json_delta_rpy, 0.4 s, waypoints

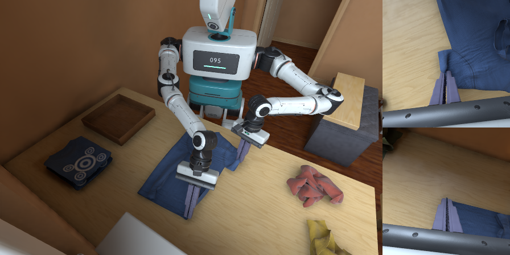R 724 18 19, 56 -7 -83, -12 -99 0, 3. L 459 172 22, 12 -7 -99, -51 -86 -1, 4. Base. Camera 976 86 690, -69 -16 -71, -23 97 0

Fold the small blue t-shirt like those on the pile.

{"right": {"position": {"x": -1.7, "y": -3.9, "z": 12.5}, "rotation": {"roll": -0.1, "pitch": 0.3, "yaw": 0.0}, "grip": 0.00}, "left": {"position": {"x": -3.3, "y": -13.0, "z": 39.9}, "rotation": {"roll": -0.3, "pitch": 0.5, "yaw": -0.4}, "grip": 0.00}, "base": {"forward": 0.0, "left": -0.1, "turn_left": 0.0}}
